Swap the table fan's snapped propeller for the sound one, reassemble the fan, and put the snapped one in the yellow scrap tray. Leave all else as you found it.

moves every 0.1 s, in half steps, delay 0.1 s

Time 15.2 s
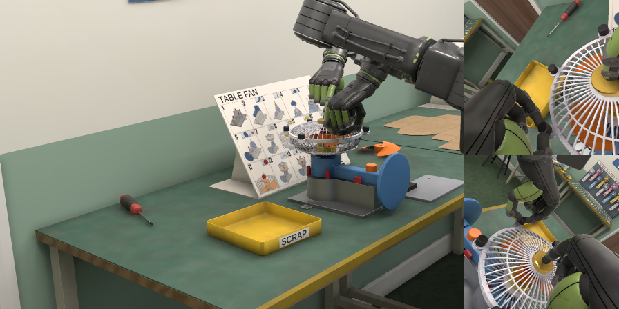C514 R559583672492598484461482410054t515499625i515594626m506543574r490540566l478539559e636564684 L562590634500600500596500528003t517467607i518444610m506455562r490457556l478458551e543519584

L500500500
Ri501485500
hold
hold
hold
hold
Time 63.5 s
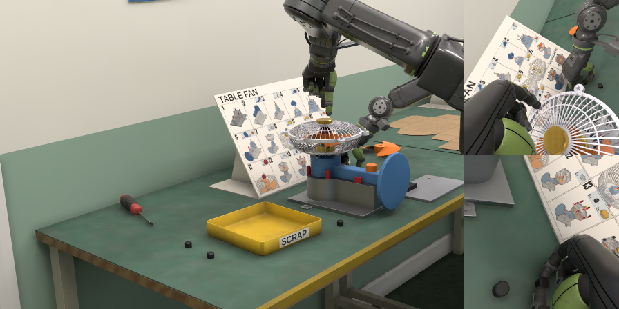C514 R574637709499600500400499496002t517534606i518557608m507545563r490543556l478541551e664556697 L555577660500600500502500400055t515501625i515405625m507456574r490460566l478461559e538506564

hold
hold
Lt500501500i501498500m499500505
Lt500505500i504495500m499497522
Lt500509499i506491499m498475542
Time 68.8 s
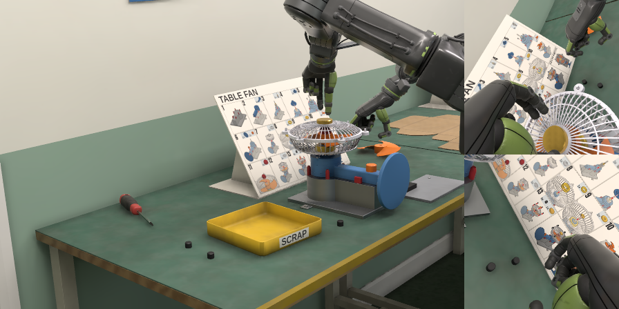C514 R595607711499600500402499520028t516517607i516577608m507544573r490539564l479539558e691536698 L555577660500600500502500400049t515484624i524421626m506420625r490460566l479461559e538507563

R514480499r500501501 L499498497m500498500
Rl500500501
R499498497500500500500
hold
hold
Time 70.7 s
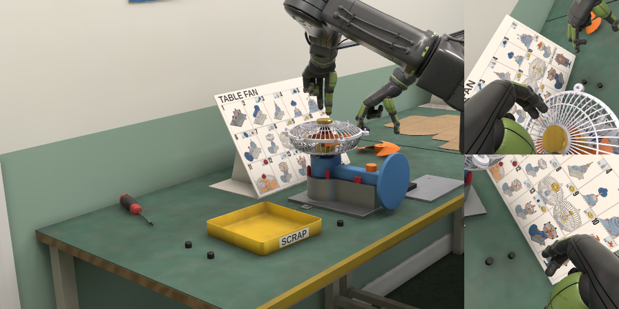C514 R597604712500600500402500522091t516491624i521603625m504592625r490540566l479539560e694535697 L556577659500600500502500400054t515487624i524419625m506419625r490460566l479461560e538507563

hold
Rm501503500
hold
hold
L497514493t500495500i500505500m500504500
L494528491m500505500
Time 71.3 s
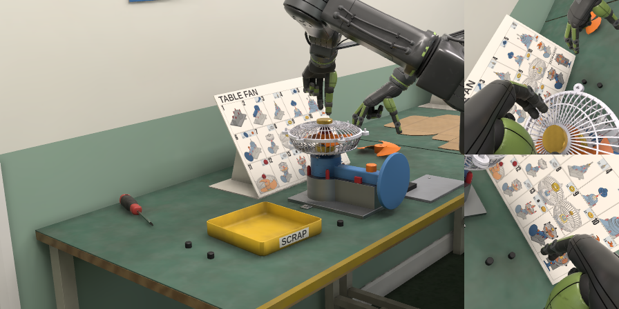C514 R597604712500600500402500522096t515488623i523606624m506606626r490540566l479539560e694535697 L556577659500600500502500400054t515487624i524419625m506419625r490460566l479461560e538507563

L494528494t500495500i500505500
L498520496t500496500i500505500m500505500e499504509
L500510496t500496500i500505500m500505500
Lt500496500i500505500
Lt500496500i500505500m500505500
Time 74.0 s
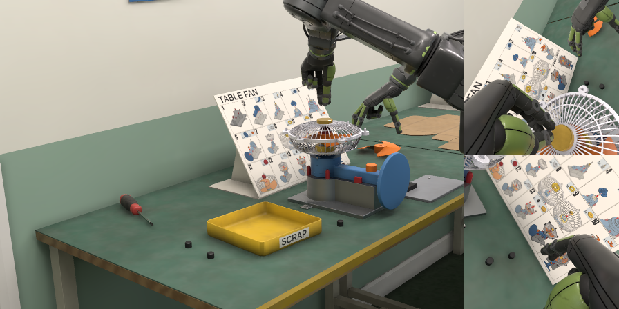C514 R597604712500600500402500522096t515488623i523606624m506606626r490540566l479539560e693535697 L555572659500600500502500400000t515457624i524449625m506448625r490460565l479461559e538506561

Lt501491497i499505498m499504498l501499497
Lt500498500i500502500m500501500r500500497l501499497
Lr500500497l500500498
Lt501497499l500500498
Li499503499r499499498l500499499
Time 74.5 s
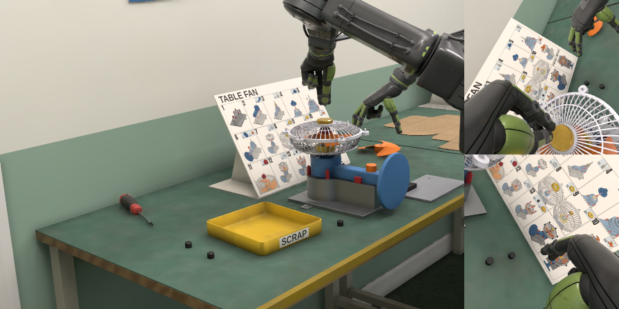C514 R597604712500600500402500522096t515488623i523606624m506606626r490540566l479539560e693535697 L555572659500600500502500400000t515457624i524449626m506448625r490459560l479460554e538506561

Lr499499500l500499500
Lt500496499m500502499
hold
hold
hold
hold
hold
Lr500500501l500501501
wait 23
L499500497
L499502497t500501499i500498500m500497500
L499504497t500515501i501486502m501484502r500500502l501500502
L500506496t500527500i501477501m501476501l501501503
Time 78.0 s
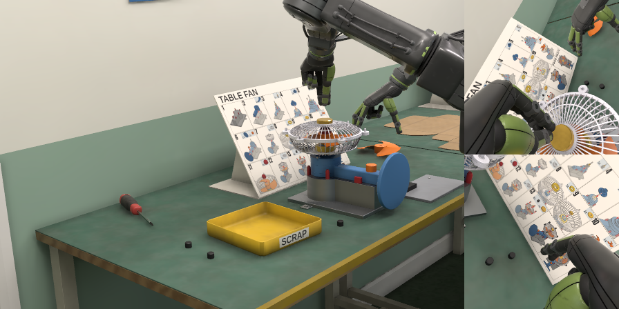C514 R597604712500600500402500522096t515488623i523606624m506606626r490540566l479539560e693535697 L554573659500600500502500400000t515458624i524448626m507447625r490459562l478460556e537506561

L500508496t500528500i501474500m499474500r500500502
L499508497t500518499i499481498m499484499r500500502l500500502
L501510498r500500502
L502510497
L500510496r500501501
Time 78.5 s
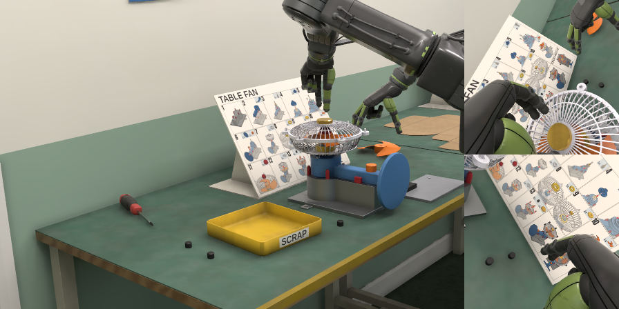C514 R597604712500600500402500522096t515488623i523606624m506606626r490540566l479539560e693535697 L555576659500600500502500400053t515487624i524419625m506419625r490459565l478461559e537507562

L499510497
L499508497
L499506497
L500504496
L500502496
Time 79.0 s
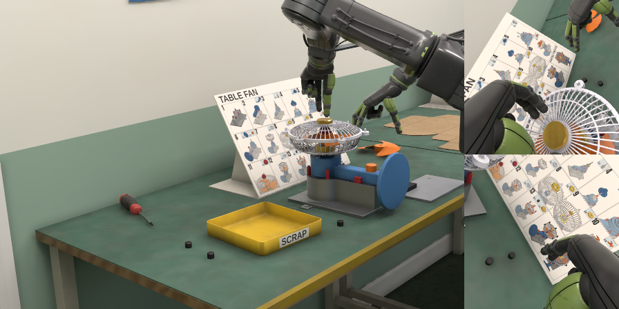C514 R597604712500600500402500522096t515488623i523606624m506606626r490540566l479539560e693535697 L554578659500600500502500400054t515488624i524419625m506419625r490460566l478461559e537508562

hold
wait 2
L501498498
hold
L501504498t500494500i500505500m500505500
L501516498
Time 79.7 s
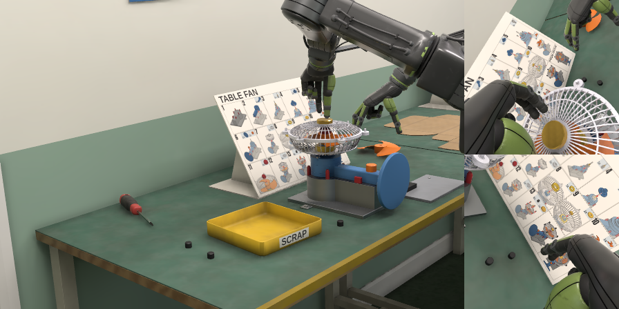C514 R597604712500600500402500522096t515488623i523606624m506606626r490540566l479539560e693535697 L555579659500600500502500400053t515487624i524420625m506420625r490460566l478461559e537509563

L501522498i500505500m500505500
L502520497t500496500i500505500m500505500
L500512496t500497500i500505500m500505500
Lt500497500i500505500m500505500
Lt500496500i500505500m500505500
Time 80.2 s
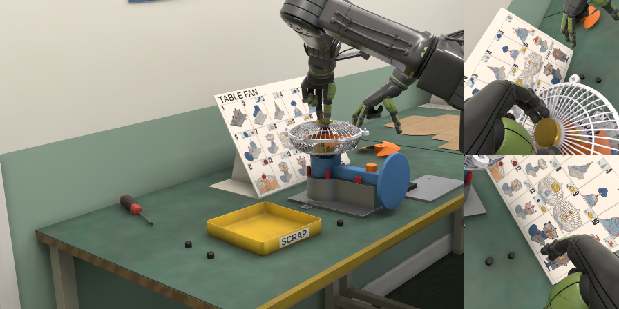C514 R597604712500600500402500522096t515488623i523606624m506606626r490540566l479539560e693535697 L555583659500600500502500400037t515480624i524428625m506428626r490460566l478461559e536510564

Lt500501500i500505500m500505500
Lt500497500i500501500m500502499
L500500496t501488498i499504499m500505498r500499498l500500498
L500500496t502479496i499507498m500508497r500500497l501500497
L500498496t502478495i499510498m499510497r500500497
L499494497t501478494i499511497m499512496r500500497l501499497
L499492497i499512497r500500497e505492503
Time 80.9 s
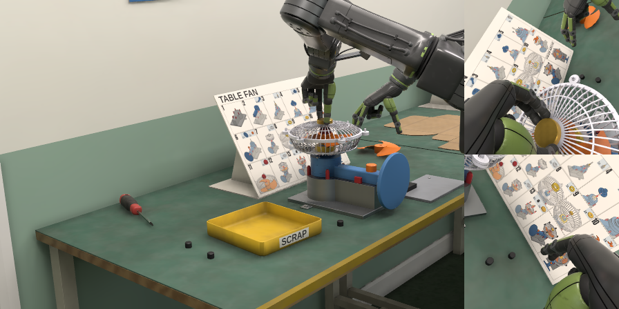C514 R597604712500600500402500522096t515488623i523606624m506606626r490540566l479539560e693535697 L555583659500600500502500400033t516477624i524430625m506429625r490460563l479461556e536510564

L501492498t500486496i499508498m500509497r500500497l500500498e505492503
Lt500486497r500500497l500500498
Ll500500498
L499496497t501485497m500509498r500499497l500499498
hold
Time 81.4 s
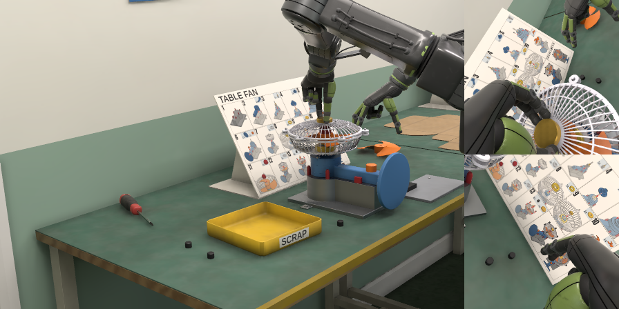C514 R597604712500600500402500522096t515488623i523606624m506606626r490540566l479539560e693535697 L555583659500600500502500400034t515478624i524431625m506430625r490460559l479460553e537509564

hold
L500492496r500499499l500499499
L500484496
L502472497
L502462497r499499499l500500499
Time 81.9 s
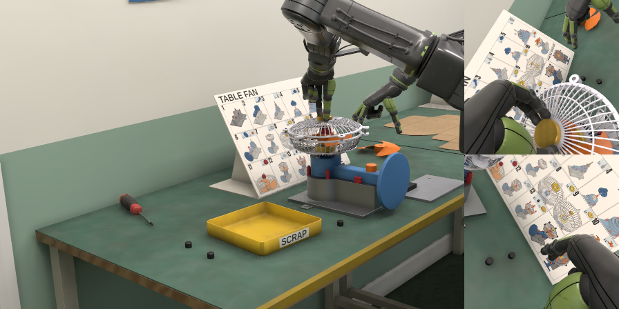C514 R597604712500600500402500522096t515488623i523606624m506606626r490540566l479539560e693535697 L555579659500600500502500400034t515478624i524431625m506430626r490458557l478458552e537508563

L500460496t501483496i499508498m500509497
L499462497t501480495i498509498m500510496r500499499
L499474497t502478494i498510498m500511496
hold
hold
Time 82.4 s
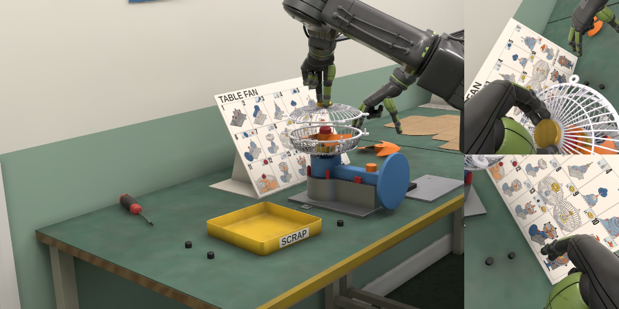C514 R597604712500600500402500522096t515488623i523606624m506606626r490540566l479539560e693535697 L555572659500600500502500400033t515478624i523431625m506430625r490457556l478459551e537506561

hold
hold
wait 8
L478496489500494500500
L454496484500486500500e494500482
L424494475500478500500t500478494i499511497e492500471
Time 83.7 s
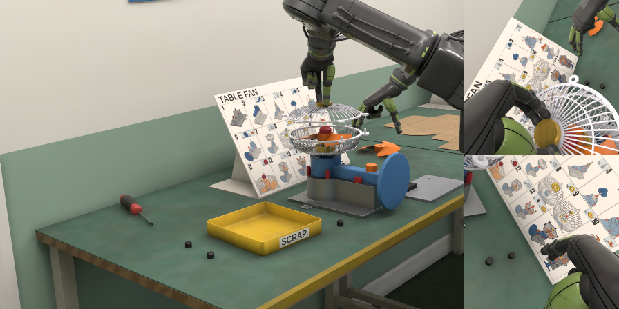C514 R598604712500600500402500522096t515488623i523606624m506606626r490540566l479539560e693535697 L551572658500600500506500400033t516478624i523431625m506430625r490457556l478459551e537506559

L404494470500474500500e489504465
L391494464500470500500e487508467
L388494465500466500500e490508470
L387496467500464500500e492508479
L389500468500460500500e489518484
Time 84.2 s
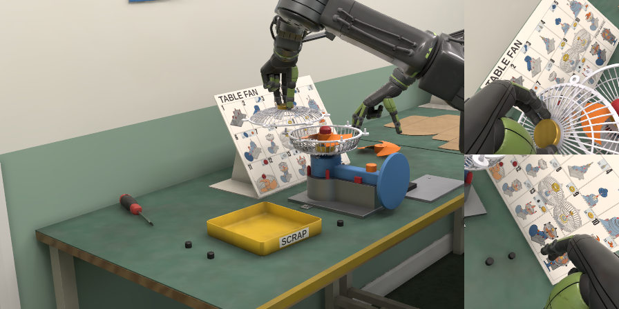C514 R597604711500600500402500522096t515488623i523606624m506606626r490540566l479539560e693535697 L524571650500600500533500406033t514478624i524431625m506430625r490457556l478459551e534508550

L389510468499458502500e485528491
L392526470499456502500e484536500
L403550479502458501500e484542514
L414572488502462501500e486548527
L429586494499468502500e486560534
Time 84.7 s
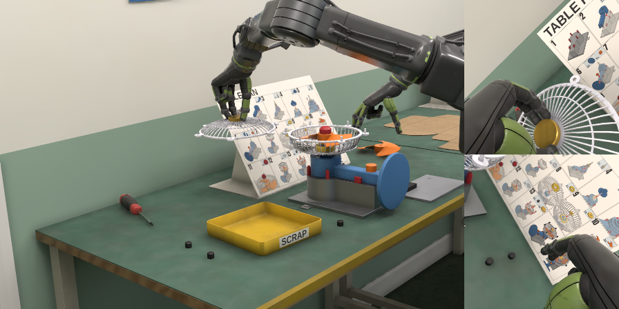C514 R597604711500600500402500522096t515488623i523606624m506606626r490540566l479539560e693535697 L495580643500600500567500425033t514478624i524431625m506430625r490457556l478459551e530518551

L438596498499472502500t503478494
L446604500502474501500
L450604502502474501500
L452606501499476502500
L458602503501480503500
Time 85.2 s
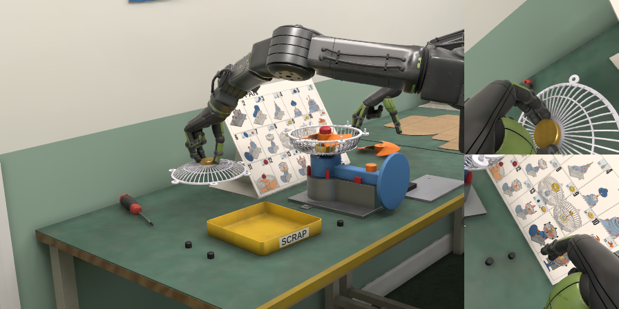C514 R597604711500600500402500522096t515488623i523606624m506606626r490540566l479539560e694534697 L478607642501600500584499446033t515478624i524431625m506430625r490457556l478459551e528537563

L473590502502486501500e516566547
L487570502502492501500
L497542501
L501522498
L503506499
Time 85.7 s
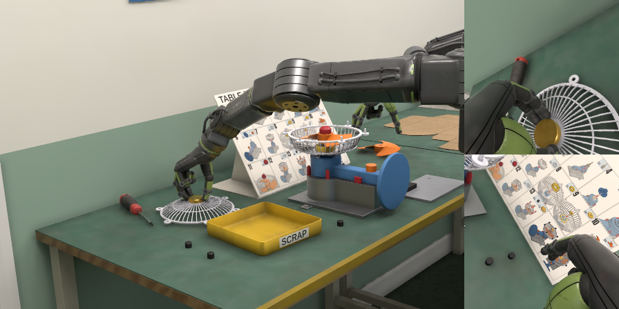C514 R597604712500600500402500522096t515488623i523606624m506606626r490540566l479539560e694534697 L472626643500600500589500454033t515478624i524431625m506430625r490457556l478459551e531549570

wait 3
L502498497
hold
hold
L502498497
L502500497
hold
hold
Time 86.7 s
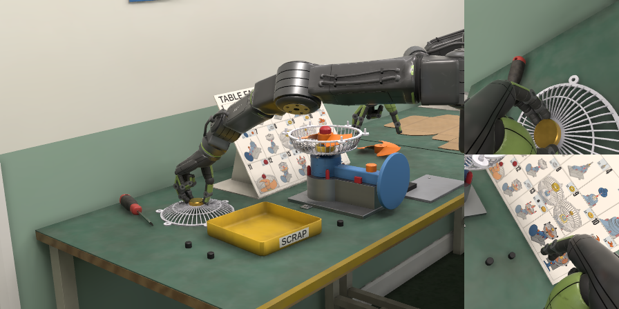C514 R597604712500600500402500522096t515488623i523606624m506606626r490540566l479539560e694534697 L472627643500600500589501454033t515478624i524431625m506430625r490457556l478459551e531549570

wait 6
R492484483500514500500t500508501i500494501m500495500 Lt501482496i498508498m500509497
R481466470500528500500t500517501i500485501m500488500 L502498497t500493499i499503499m500503499
R471448455501544498500i500486501e473484502 Lt500501500i500499500m500499500
R463438445501556498500t500513500i500489500m500489500e453482504 L502496497t500503500i501497500m500497500
R455432435500564500500t500514500i500489500m500488500e422466502 L502480497t500505500i500496500m500495500
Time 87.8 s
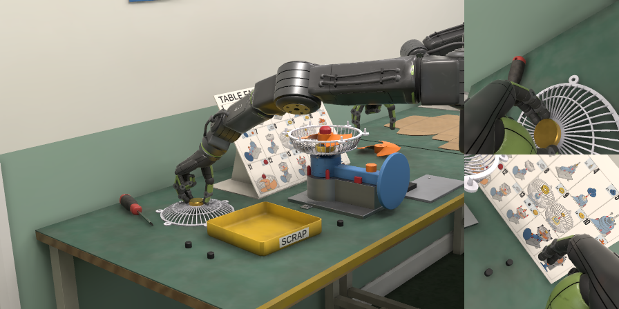C514 R593596704501600500411501546074t515504624i523591626m506595625r490540566l479539560e688531697 L472627643500600500589500454036t515480624i524429625m506429625r490457556l478459551e531549570

R446430430502570501500t500508500i500489500m500488500e395448495 L502460497t500510500i500489500m500489500r500502503l500501501
R438440425503572499500t500507500i500489500m500488500e368446483 L513454487500502500500t500508500i500491500m500491500r500502506l501502505
R429452420501572498500t500504500i500495500m500495500e348448466 L527456474500506500500t500504500i500494500m500495500r500501505l501501504e481466451
R425464419500570500500i500497500m500495500 L547462454500510500500r500500503l501501506
R424470421500570500500i500498499m500498499e346466430 L569466437501512498500r500500502
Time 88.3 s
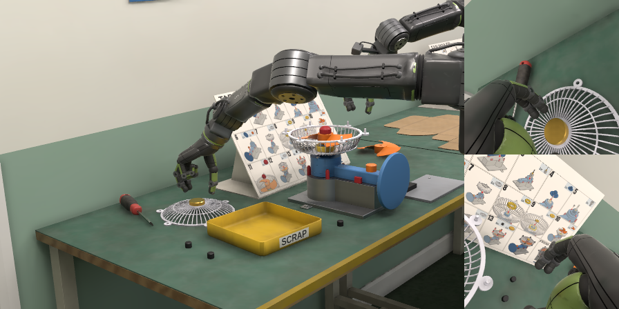C514 R576581685500600500458500591048t515516624i523577626m506580626r490540566l479539560e653517690 L476618639499600500587501451055t515488624i524419625m506418625r490459561l479460555e527539558

R430482422500568500500t500499500i500499500m500498500e358480418 L581464425498512499500r500500502l500501504e482472395
R438494429501564498500t501510499i500494499m500495499l500500499e375500417 L583456424498512499500r500500502l500500502e492480394
R445510436500562500500t501500500i501500500m500499500l501500500 L582454426500516500500r500500502e500480400
R451520442502562501500i500501500m500499500l501500500e402550426 L580460429498522499500r500500502e507480404
R464522455502550501500t500496500e425564445 L565470443499520497500r500500502e512488426
